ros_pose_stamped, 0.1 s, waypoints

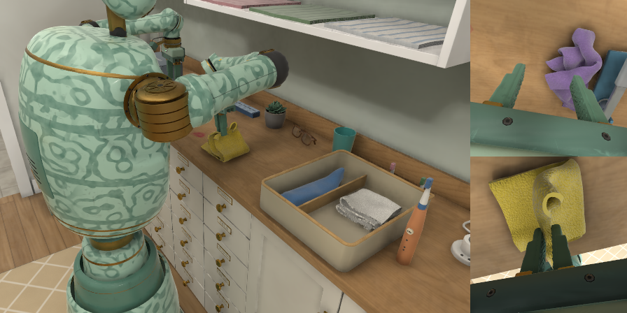R 416 50 74, 2 -18 -98, 9 -98 18, 10. L 426 403 160, 0 -1 -100, 9 100 -1, 60. Base. Camera -200 -855 600, 52 70 -49, 81 -58 3
right_pose: {position: {x: 0.4157, y: 0.0502, z: 0.0740}, orientation: {x: 0.995, y: 0.043, z: 0.006, w: 0.090}}
right_gripper: {position: 0.0099}
left_pose: {position: {x: 0.4258, y: 0.4028, z: 0.1604}, orientation: {x: -0.043, y: -0.999, z: 0.006, w: 0.002}}
left_gripper: {position: 0.0596}
base: {forward: 0.0000, left: 0.0000, turn_left: 0.000}

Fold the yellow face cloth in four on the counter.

right_pose: {position: {x: 0.4147, y: 0.0595, z: 0.0648}, orientation: {x: 0.996, y: 0.043, z: 0.007, w: 0.078}}
right_gripper: {position: 0.0050}
left_pose: {position: {x: 0.4250, y: 0.4019, z: 0.1601}, orientation: {x: -0.043, y: -0.999, z: 0.007, w: 0.002}}
base: {forward: 0.0000, left: 0.0003, turn_left: 0.000}
